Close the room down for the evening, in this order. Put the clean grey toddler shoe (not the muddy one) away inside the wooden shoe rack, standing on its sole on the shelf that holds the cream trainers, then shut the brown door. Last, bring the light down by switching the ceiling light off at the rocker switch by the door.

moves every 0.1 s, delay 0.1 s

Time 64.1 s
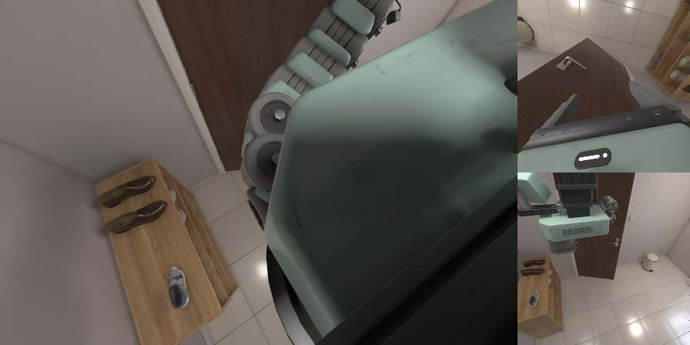C566 R563610409483596524443510419110e544552350 E378567

hold
B501504505
B502513519
B503525537
B503536551
B504542559
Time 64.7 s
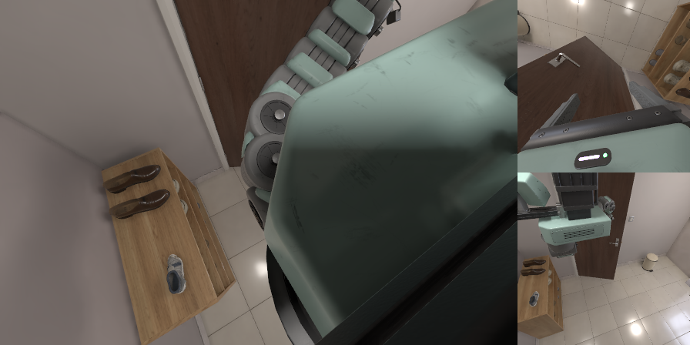C566 R563610409483596524443510419110e545552351 E378567

B504543561
B504539556
B503531545
B502520530
B501508512
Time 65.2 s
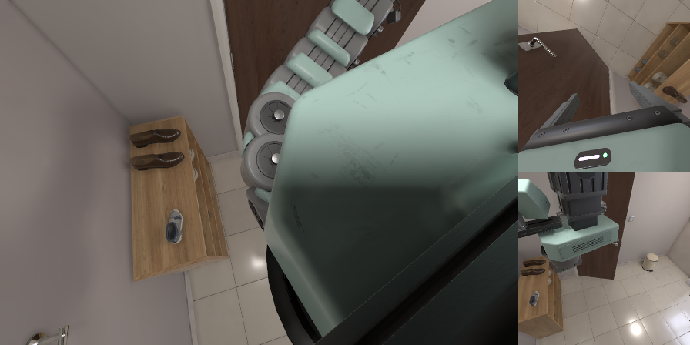C566 R563611409483596524443510419110e544552351 E378567

hold
hold
hold
hold
hold
R500502500
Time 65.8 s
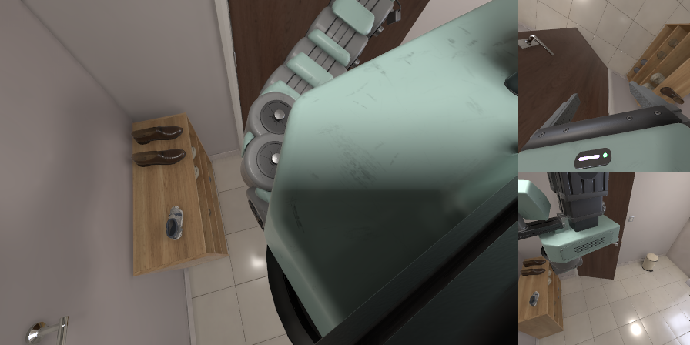C566 R563610409483596524443510419110e544552350 E378567

R500506500e500506500
R500513500e500513500
R500519500e500519500
R500524500e499523499
R500526500e500525500
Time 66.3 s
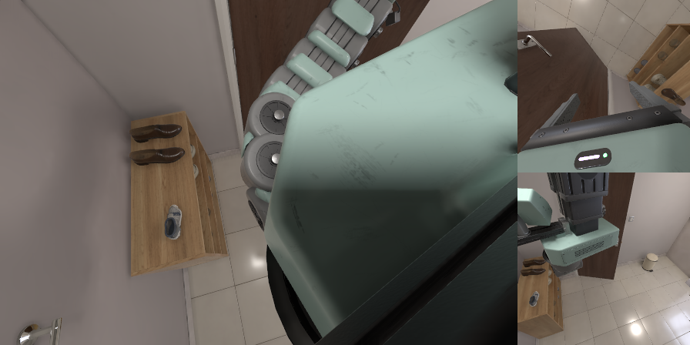C566 R563612409483596524443510419110e544552349 E378567

R500523500e499522499
R500521500e499521499
R499522500e499522499
R500523500e500524500
R499522500e500524500
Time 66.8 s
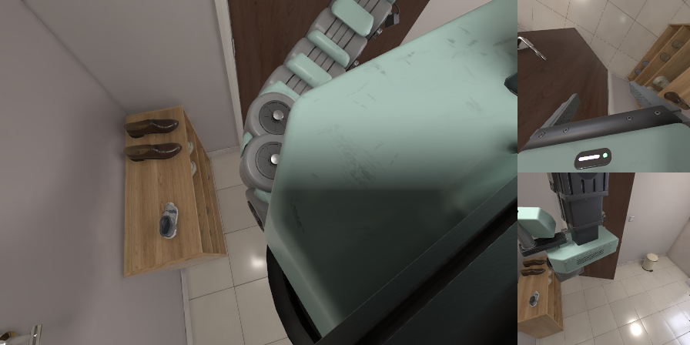C566 R563612409483596524443510419110e544551349 E378567

R500522500e500523500
R500522500e500522500
R500521500e500522500
R500518500e500520500
R500512500
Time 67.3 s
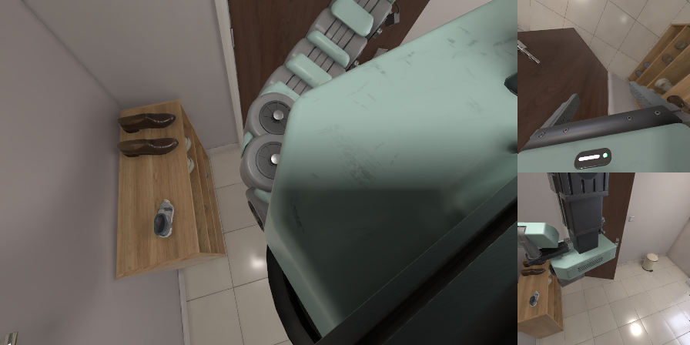C566 R563611409483596524443510419110e544551349 E378567

Re500505500
hold
hold
hold
R500501500 E507500
E528501
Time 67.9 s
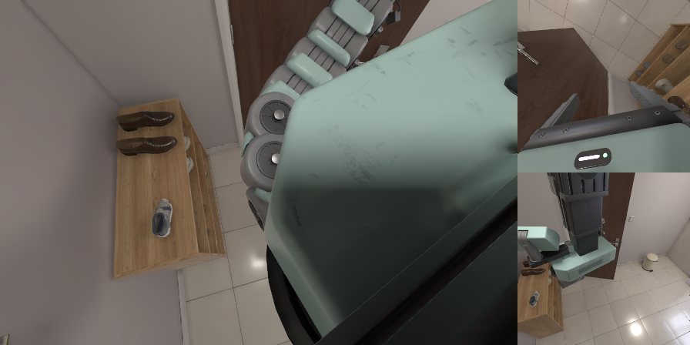C566 R563611409483596524443510419110e544552349 E378567

E559502
E592503
E619504
E636504
E641504
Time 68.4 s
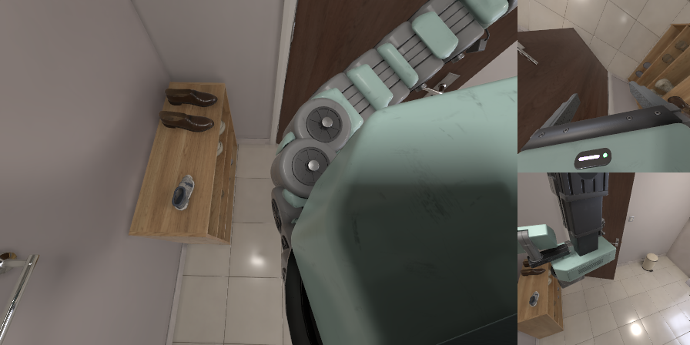C567 R629611368494596529414510450110e587552321 E403568

E632504
E611504
E580503
hold
hold
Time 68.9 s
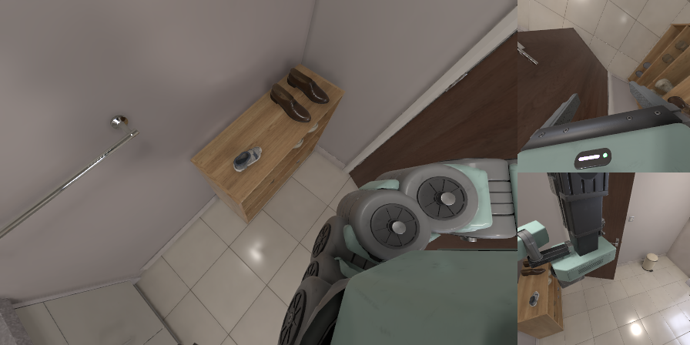C568 R681610272512596527401510507110e620552258 E437569

hold
hold
hold
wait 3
R500502501499499500500
R499506502496498499500
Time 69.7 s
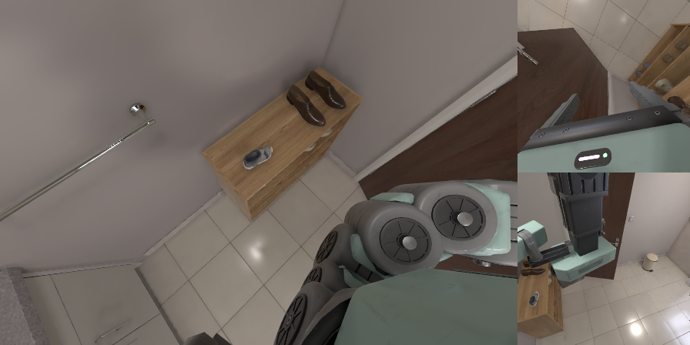C568 R683610260513596526401510513110e621552249 E441569

R499510503492496498500
R498514505489494498500
R499515507486492497500
R499516508482490495500
R498515510480488495500
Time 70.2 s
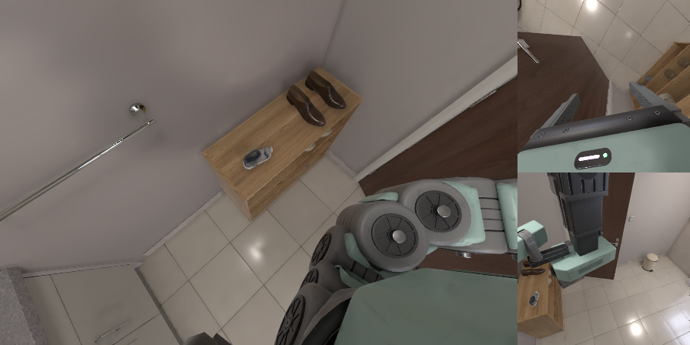C568 R683616262515598512401515502110e620559258 E441569

R497514512478486494500e479516546
R498509514477485493500e475517546
R495505518477484493500e475526543
R497502518476484492500e474532540
R495498522477484492500e471531536
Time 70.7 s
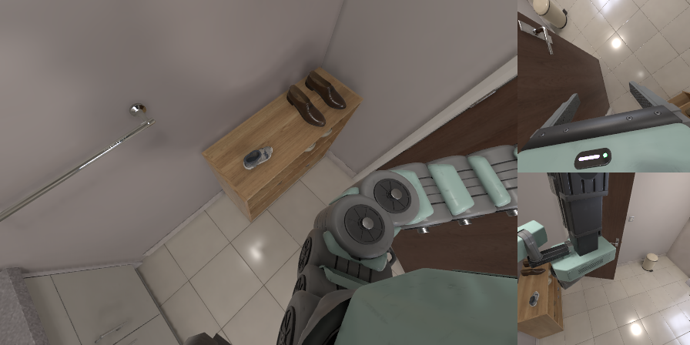C568 R681622269527594478407520469110e610570280 E441569

R494496522479485492500e472530531
R494493522481486492500e472527526
R494492522482487493500e475524524
R494492521485489494500e478521518
R495494516489492495500
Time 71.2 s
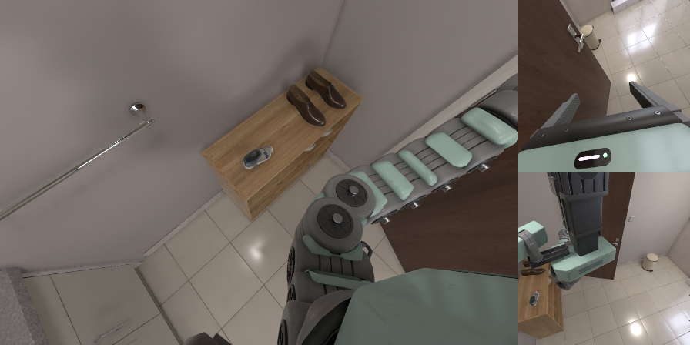C568 R679619281549576456423514438110e595585296 E441569

R496495512492494496500
R498497508495497498500
hold
hold
R500500499
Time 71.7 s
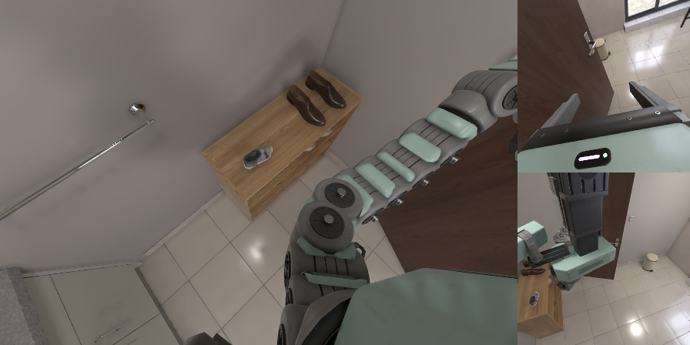C568 R677617287557566452429509430110e590590301 E441569

hold
R499501501500499500500
R496505508498499499500e491501507
R491509518496499499500e482498518
R483515530495498499500e473497527
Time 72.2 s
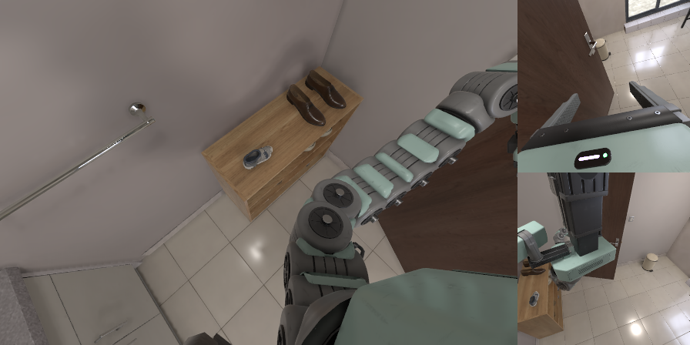C568 R676617288558565451430509429110e588591302 E441569

R479518537494498498500e468497531
R475520543493497497500e469508530
R473521544493496497500e473519527
R472521541493495496500e470517525
R470522540494494496500e467516521
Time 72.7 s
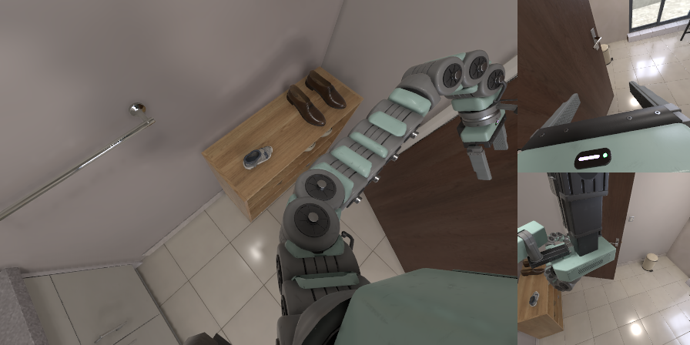C568 R665627307562557447433503425110e574594317 E441569

R467523539495494497500
R467523536495494496500
R465523536496492496500e464519512
R463523534497492497500e463516508
R461523532498491497500e465526504
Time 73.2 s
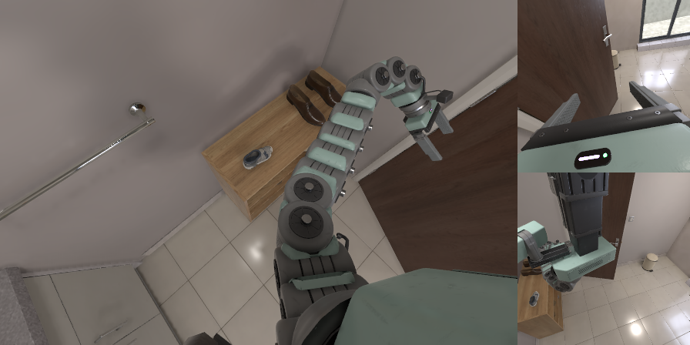C568 R647640328573546449443500418110e556605326 E441569

R462524529498490497500e468537496
R458525528498489497500e468540492
R458524525499489498500e470538489
R456524523500488498500
R455524522500488499500
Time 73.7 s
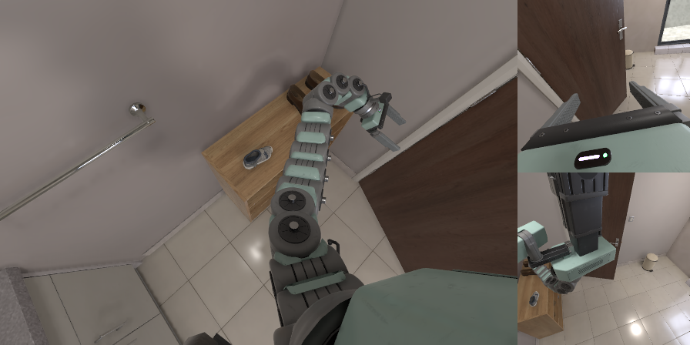C568 R625652344583541463459500409110e538622323 E441569

R453523519500488499500
R452522517500487500500
R450522514500487501500
R450520512501487501500
R449519510501487502500
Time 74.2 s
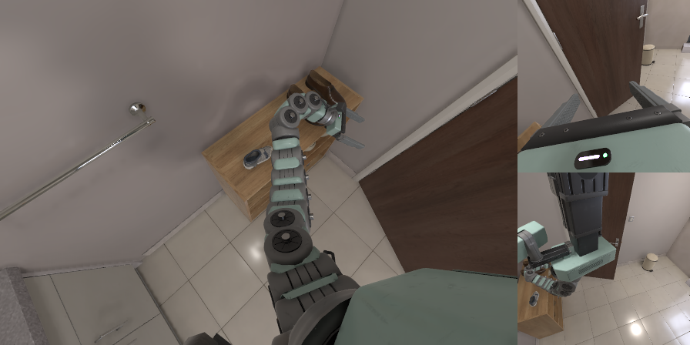C568 R599664354590540484483500402110e522639313 E441569

R447518507500487503500
R447517505500487503500
R446516503501488504500
R446515500500488504500e470514475
R446513499500488505500e464512474
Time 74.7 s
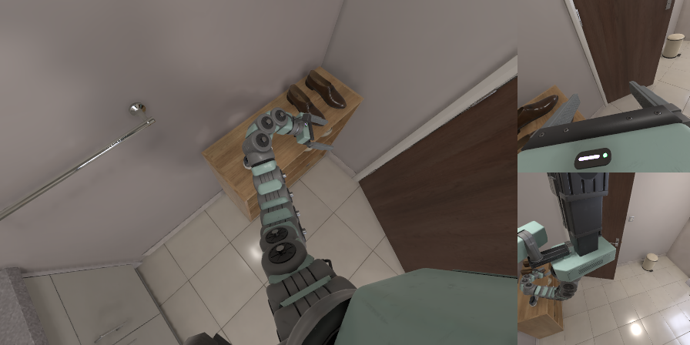C568 R570674358589546507507502400110e508649299 E441569

R445513496500489506500e460508474
R445511495500489506500e459504473
R445511493499489505500e462501472
R445511492498490506500e467498474
R445511490498490506500e470497475
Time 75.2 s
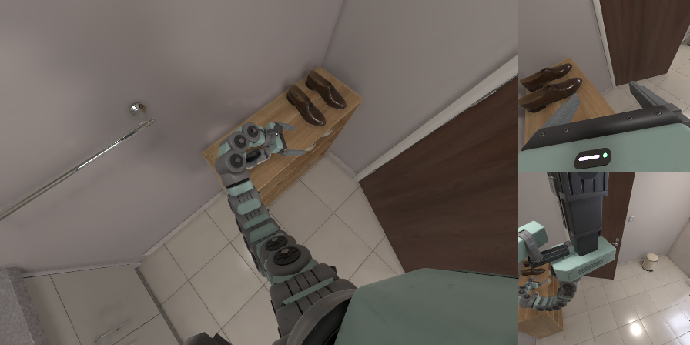C568 R540681356580554526529503404110e487653284 E441569

R445510489498490507500e472496475
R445511487497491507500
R445512487496491507500
R446514485495491507500e475491478
R447515483495492507500e475488479
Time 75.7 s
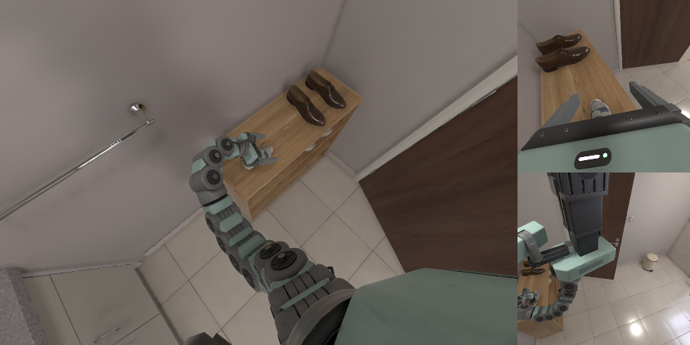C568 R510687350567565536545503411110e472651271 E441569

R450515483495493506500e479490482
R455515484495494505500e483492486
R466512487495495505500
R476508491497497504500
R488504496
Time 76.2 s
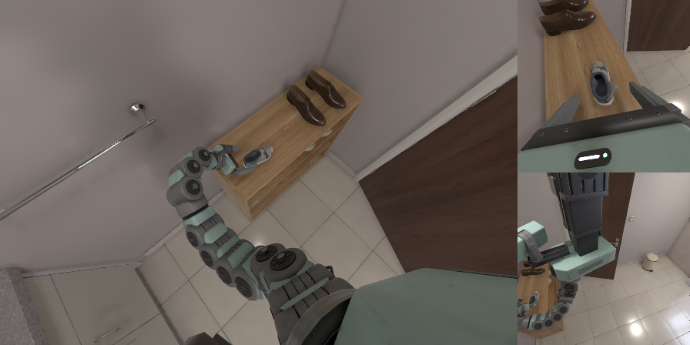C568 R485694341555575537556500417110e461646262 E441569

R496502499499499501500
hold
hold
R503508502
R507516504
